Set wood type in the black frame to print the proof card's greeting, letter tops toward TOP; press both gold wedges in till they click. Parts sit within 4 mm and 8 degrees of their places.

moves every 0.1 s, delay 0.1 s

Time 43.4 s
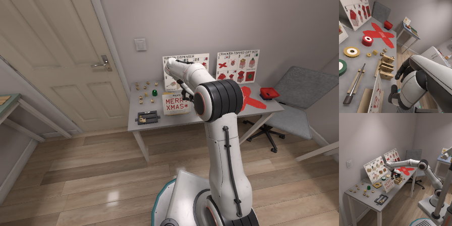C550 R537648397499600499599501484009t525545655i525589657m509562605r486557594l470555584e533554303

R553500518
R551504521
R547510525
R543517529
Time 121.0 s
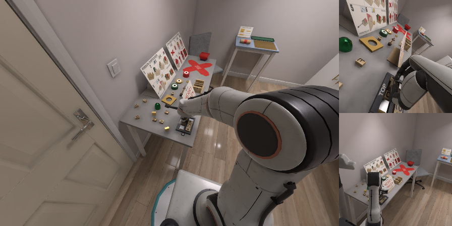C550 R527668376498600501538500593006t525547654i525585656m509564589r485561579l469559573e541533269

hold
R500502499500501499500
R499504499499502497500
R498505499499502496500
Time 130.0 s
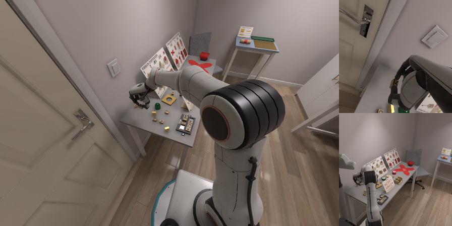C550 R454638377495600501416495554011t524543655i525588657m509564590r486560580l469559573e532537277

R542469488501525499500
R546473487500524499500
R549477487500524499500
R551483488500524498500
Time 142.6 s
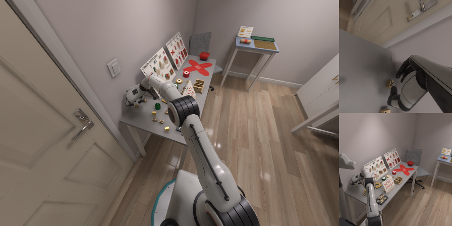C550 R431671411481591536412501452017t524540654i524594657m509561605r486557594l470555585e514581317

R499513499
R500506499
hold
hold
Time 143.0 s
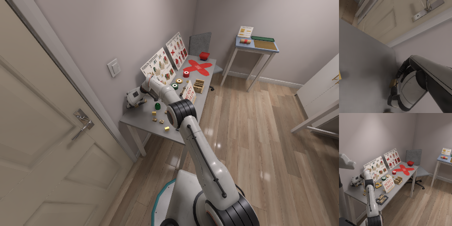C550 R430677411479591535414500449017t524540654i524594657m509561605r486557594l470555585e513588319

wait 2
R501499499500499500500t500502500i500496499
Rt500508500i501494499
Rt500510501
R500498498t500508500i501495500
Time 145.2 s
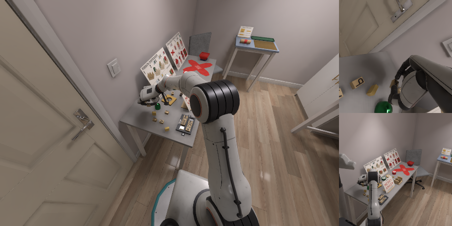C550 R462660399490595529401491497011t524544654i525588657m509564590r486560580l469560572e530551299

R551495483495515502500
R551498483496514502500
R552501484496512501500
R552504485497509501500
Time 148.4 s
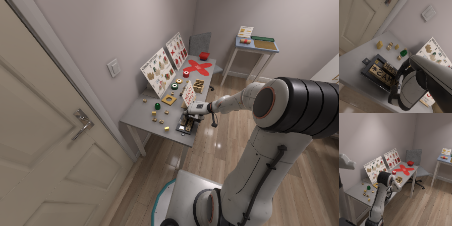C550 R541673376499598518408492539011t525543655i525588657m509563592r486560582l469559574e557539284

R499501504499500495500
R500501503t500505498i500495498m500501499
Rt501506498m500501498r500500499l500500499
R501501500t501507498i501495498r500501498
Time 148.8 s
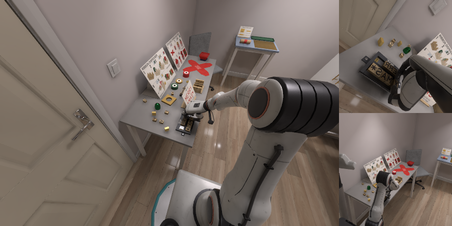C550 R541674377507599516408501539011t524543655i525588656m509563592r486560582l469559574e555540284

Rt501508497i501494498m500500498l500501499
Rt501509497
hold
Rl501500499
Rt500505498i500496498
R500501499t500501500i500499500l500500501
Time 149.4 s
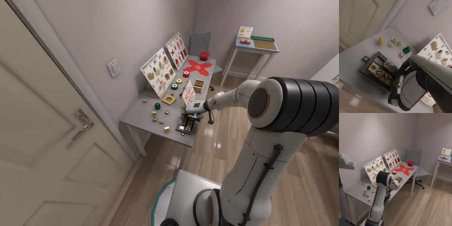C550 R541674378507598516408500539012t525543655i525588656m509564589r486561580l469560573e555540285

Rt500499500i500501500l500500501
Rt500498500i500502500
R500499499t500497500i500503500
R500497498t500497500i500504501
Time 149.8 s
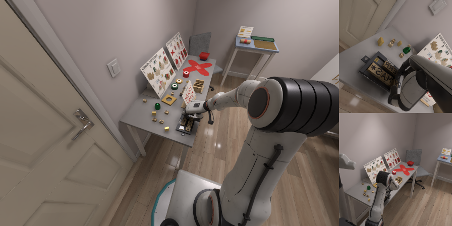C550 R541675378507598516408500539013t525542655i525587656m509564589r486561580l468560573e555540285

R499494498t500497500i499506501
R498487499i499505500m500499503r500499502l500499502
R493484500m500499505r500498503l501498503
R484485502m500499508r500498506l501497504
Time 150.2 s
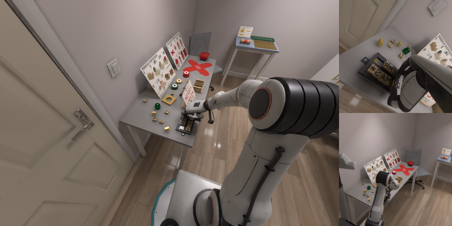C550 R540672377507598516408500539019t524538655i524593656m509563590r486561580l468559573e555539283

R473489503500501500500m500500509r500499505l501499502
R461492507500503500500t500501500m500500508r500499505l502497505
R453493510501504500500m500500507r499501505
R449493514501505500500l501498504
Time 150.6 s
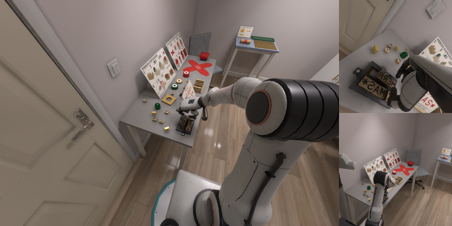C550 R529667379508598516409501541020t524538655i524595656m509562600r486559587l469556578e551537280

R448492516502505500500m500500503r500500503l500500503
R449492517502506501500r500499502
R450492517502506501500r500499502l500500502
R450492519502506501500r500499502l500501502
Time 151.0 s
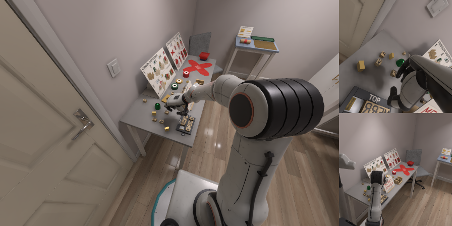C550 R507665386510598515412501548019t524538655i524595656m509562605r486559591l470555582e543538282

R449492521502506500500
R450493521502505500500r500499501
R451494523502505501500r500499501
R452495525502505501500
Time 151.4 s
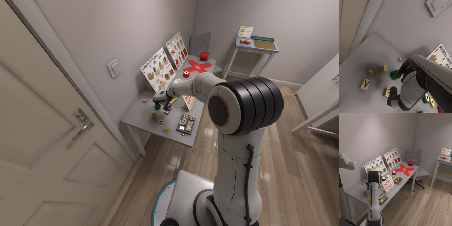C550 R485662395512598515417502556019t524539655i524595656m509562605r486558593l469555584e535542287

R453498528502505500500
R454501530502505500500
R457505532502504501500
R461509535503503501500
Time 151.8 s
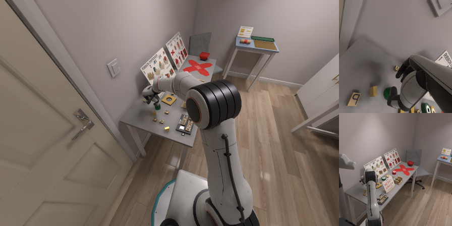C550 R464662406514598515422502562019t524539655i524595656m509562605r486557594l469555584e524551296

R467513535
R473515532502501501500
R480517528
R487519521
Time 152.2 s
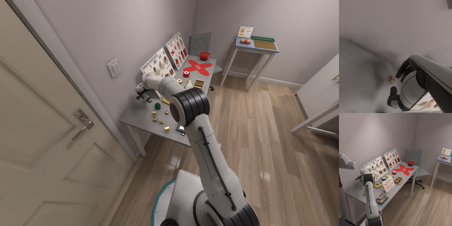C550 R449667421514598515424501565019t524539655i524595656m509562605r486557594l469555584e515566308

R493518513
R497515506
R500510501
R501505499
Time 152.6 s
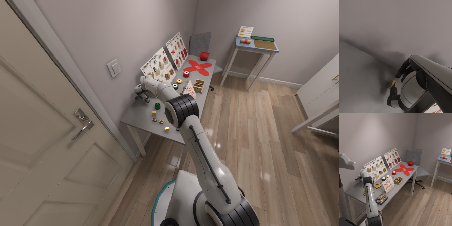C550 R445674427514598515424501565019t524539655i524595656m509562605r486557594l469555584e511577313

hold
hold
hold
hold
hold
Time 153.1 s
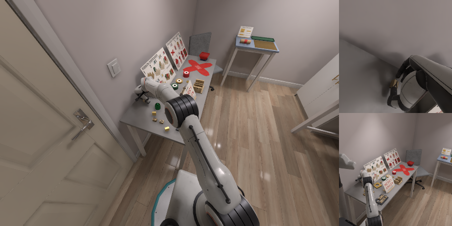C550 R444677427513598516424500565019t524539655i524595656m509562605r486557594l469555584e511577313

R502498499
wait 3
Rt500504500i500496501
Rt500510500i501491501
Rt500501500i500499500
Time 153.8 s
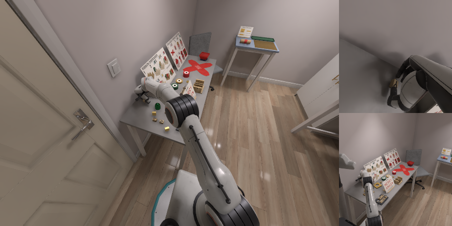C550 R445676427513598516424500565018t524539655i524595656m509562605r486557594l469555584e512577313

Rt500503498i500498498m500500498r500500498l501500498
Ri500498498m500500495r500500496l501501496
Rt500504499r500500496
Ri500497499m500500495r500500496l501501496
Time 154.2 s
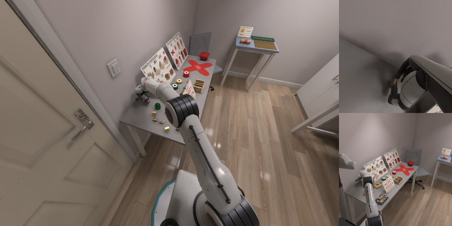C550 R445676427513598516424500565011t524544654i525590656m509562603r486557592l470556583e512577313

Rt501504499i501496499m500500496r500500496l501501497
R501496498500501500500t501505498i501495498m500500496r500500496l500501497
R502488496500503500500t501506498i501494498m500500496r500501496l500501497
R503480490501506500500t500507498m500500496r500501496l500501497
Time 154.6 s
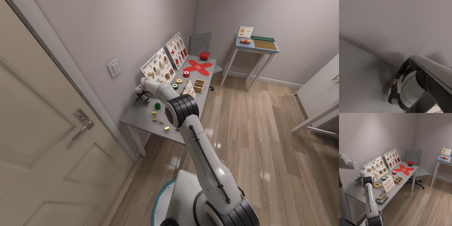C550 R445676427513598516424500565010t525544654i525590656m509562597r486557587l470557578e512577313

R506478481501511501500i501493498m500500496r500501496l500501497
R509480474500515501500m500500496r500501496l500501497
R511482472500518501500t501508497m500501497l500501497
R511484472500519500500m500501497r499502498
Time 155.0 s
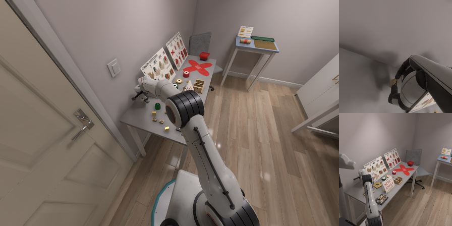C550 R447668420514598515435498576010t524545655i525590656m509562592r486558582l469558574e513566306

R511487472499518500500
R513487471500520500500
R516487469500522500500m500501500r500502499
R518488468500524500500
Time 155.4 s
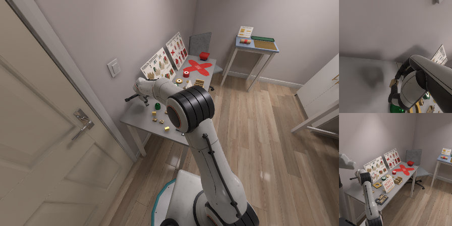C550 R452662408514598510459496591011t525545655i525590657m509563589r486560580l469559572e514554295

R521490468500526500500
R524491469501528500500
R526493471501528499500
R527496473500528499500
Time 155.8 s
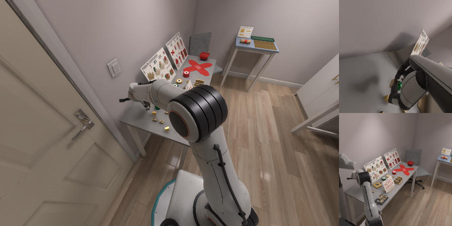C550 R461658395514599506496495600011t525545655i525590657m509564589r486561580l469559572e516547286

R528498475500528499500
R529499476501528499500
R531501477501528499500
R531502479500527499500
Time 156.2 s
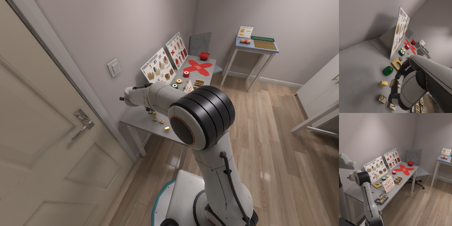C550 R473657384514599502536493593011t525545655i525590657m509564589r486561580l469559572e516544282

R532503481500527498500
R532504482501527498500
R533505482501528498500
R533505483500528499500
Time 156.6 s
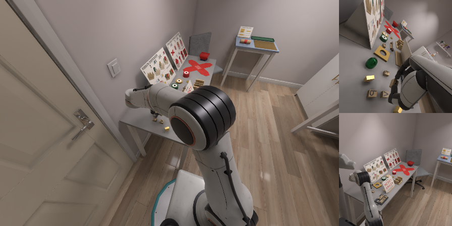C550 R486658376514599499570491571011t525545655i525590657m509564589r486561580l469559572e516544282

R533506484500528499500
R533506485500528498500
R533506485500528498500
R532506485501527498500
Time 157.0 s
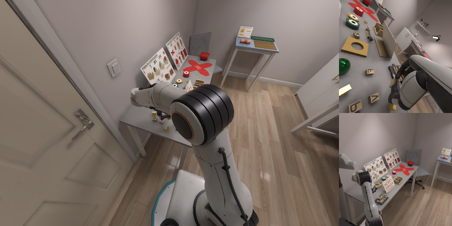C550 R500661370513599495592490537011t525545655i525590657m509564589r486561580l469559572e517546285

R532506485501527497500
R528505487500525498500
R524504489500523498500
R520503490499521498500
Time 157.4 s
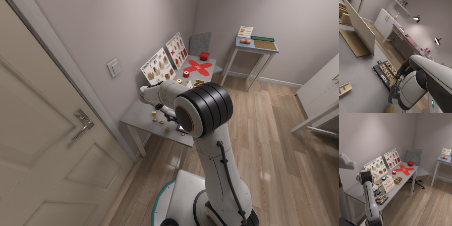C550 R513663364512599492599487499011t525545655i525590657m509564589r486561580l469559572e519548290

R516503491499518498500
R513503494500514499500
R512505494500512499500
R509507495500509499500
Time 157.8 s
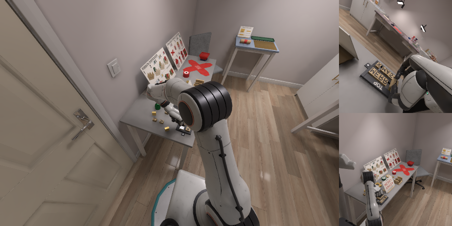C550 R520665361512599489595485472011t525545655i525590657m509564589r486561580l469559572e521550295

R506509497500506499500
R503507498499503500500
hold
hold
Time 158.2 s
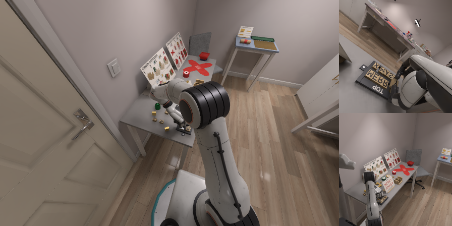C550 R523668359512598487591484463011t525545655i525590657m509564589r486561580l469559572e522553298

hold
R500500500
R499503500
R498504500501500500500
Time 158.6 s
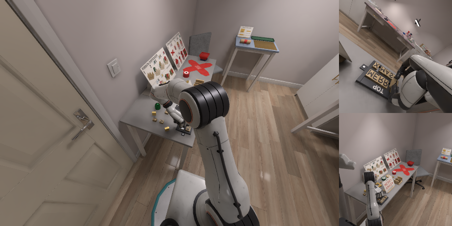C550 R523669360512598487591484463011t525545655i525590657m509564589r486561580l469559572e522553298

R498505500
R499505499
R499504500
R498503500
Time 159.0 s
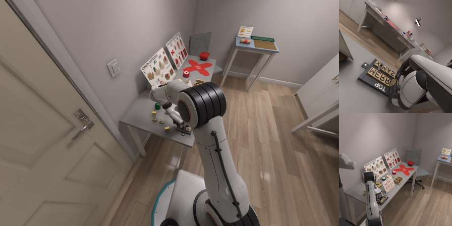C550 R522671360512599488591484463011t525545655i525590657m509564589r486561580l469559572e521554299

R497502500
R498502500501500502500
R500502499503500506500
R503503499504500509500
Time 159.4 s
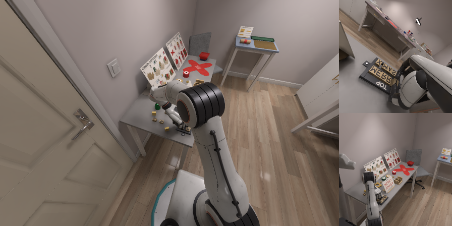C550 R521672360511599488592485463010t525546655i525591657m509564589r486561580l469559572e520555299

R504503500504500510500
R505502502503500508500
R504501503502500505500t500506497i501491496
R503500503
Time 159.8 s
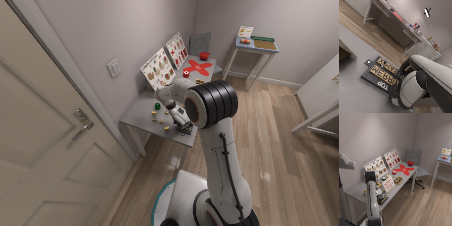C550 R522674361498600493593500462010t525546655i525591657m509564589r486561580l469559572e525550296

R502500501t500505498i501492497
R501501500t501506497i502491496
hold
Rt501506498
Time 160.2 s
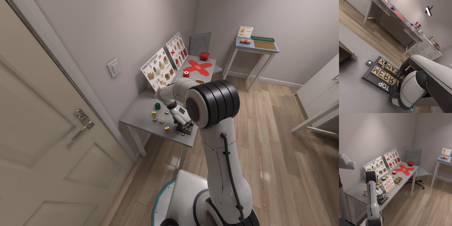C550 R522674362497600494592501462011t524546654i525591657m509564589r486561580l469559572e526550296

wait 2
R501501499t501504499i501495498
Rt500501500i500499500
R500500499t500499500i500501500
R500499499t500498500i500502500
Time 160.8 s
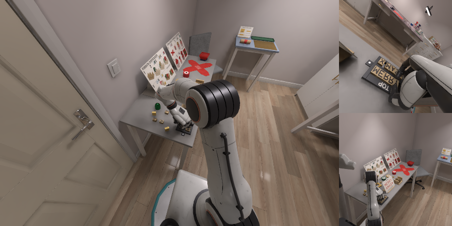C550 R522675362497600494592501462011t524545654i525590657m509564589r486561580l469559572e526550296

R501498499t500497500i500503500
R501495499t500497500i500503500
R499489499t500496500m500499504r500499502l500499502
R496485501t500496500i499501500m500498509r500500505l501496504
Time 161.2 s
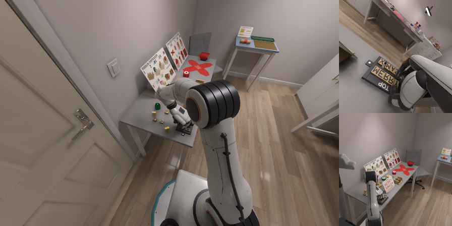C550 R522674362497600494593500462015t524543654i525593657m509564589r486561580l469559572e526550296

R488485506m500497511r500497508l501497507
R478487512m499499510r500499504l501499504
R468491517500499499500m499500507r500496506l501500503
R461494521500497500500r500498507l501500502
